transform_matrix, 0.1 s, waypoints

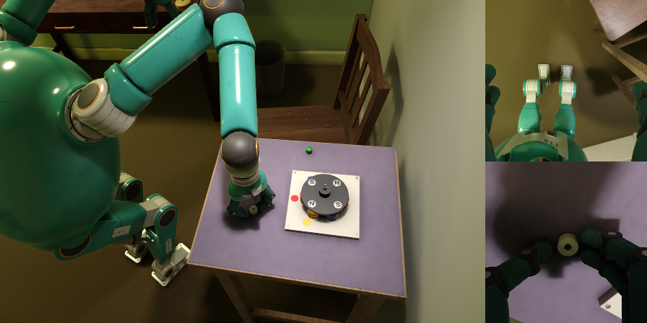R 161 -550 19, 0 0 -100, 91 -41 0, 27, tips 0 -23 145, 12 22 147, -12 22 147. L 432 -77 208, 0 0 -100, 0 -100 0, 126, tips 0 75 145, 12 -74 147, -12 -74 147. Base. Camera -117 -849 768, 41 43 -80, 59 -79 -13
right matrix: 0.411 0.911 -0.001 0.161 0.911 -0.411 0.004 -0.550 0.003 -0.002 -1.000 0.019; gripper: 0.027; thumb: 0.000 -0.023 0.145; index: 0.012 0.022 0.147; middle: -0.012 0.022 0.147
left matrix: 1.000 0.000 0.000 0.432 0.000 -1.000 -0.001 -0.077 0.000 0.001 -1.000 0.208; gripper: 0.126; thumb: 0.000 0.075 0.145; index: 0.012 -0.074 0.147; middle: -0.012 -0.074 0.147
base: 0.000 0.000 0.000

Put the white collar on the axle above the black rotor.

right matrix: 0.403 0.915 0.004 0.161 0.915 -0.403 0.001 -0.550 0.002 0.003 -1.000 0.017; gripper: 0.022; thumb: 0.000 -0.018 0.145; index: 0.012 0.017 0.147; middle: -0.012 0.016 0.147
left matrix: 1.000 0.000 0.000 0.432 0.000 -1.000 0.000 -0.077 0.000 0.000 -1.000 0.208
